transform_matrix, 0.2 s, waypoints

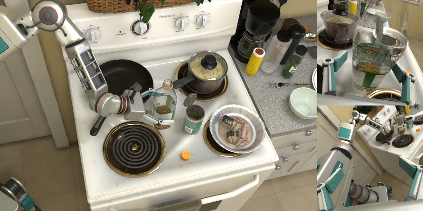R 454 -97 1354, -28 88 -39, 94 15 -32, 144. L 642 672 1018, 64 65 -42, 71 -70 0, 120. Camera 923 -36 2185, -22 50 -84, 86 50 7
right matrix: 0.222 0.935 -0.276 0.454 0.452 0.152 0.879 -0.097 0.864 -0.319 -0.389 1.354; gripper: 0.144
left matrix: 0.300 0.712 0.635 0.642 0.300 -0.703 0.645 0.672 0.905 -0.003 -0.424 1.018; gripper: 0.120

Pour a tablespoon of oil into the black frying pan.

right matrix: 0.224 0.935 -0.275 0.454 0.451 0.151 0.880 -0.097 0.864 -0.321 -0.388 1.354
left matrix: 0.300 0.711 0.636 0.642 0.300 -0.704 0.644 0.672 0.905 -0.002 -0.425 1.018; gripper: 0.072
